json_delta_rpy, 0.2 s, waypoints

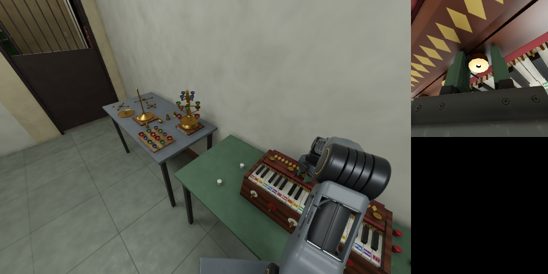R 504 -285 193, 0 0 -100, -96 -26 0, 32. Base. Camera 26 171 792, 78 4 -62, 5 -100 0

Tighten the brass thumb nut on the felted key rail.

{"arm": {"position": {"x": 0.0, "y": 0.0, "z": -0.1}, "rotation": {"roll": 0.0, "pitch": 0.0, "yaw": 30.5}}, "base": {"forward": 0.2, "left": 0.0, "turn_left": 0.0}}
